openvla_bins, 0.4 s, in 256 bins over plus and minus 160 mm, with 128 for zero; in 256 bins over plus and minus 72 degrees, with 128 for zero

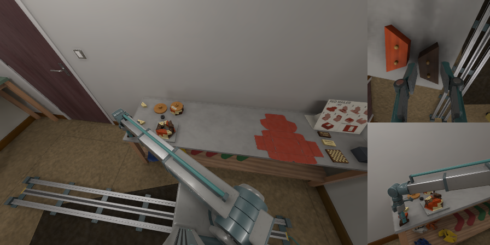R -436 86 1012, 0 60 80, 17 79 -59, 39. Base. Camera 899, 0 -60 -80

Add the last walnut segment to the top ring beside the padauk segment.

128 133 135 128 127 129 0 128 128 128
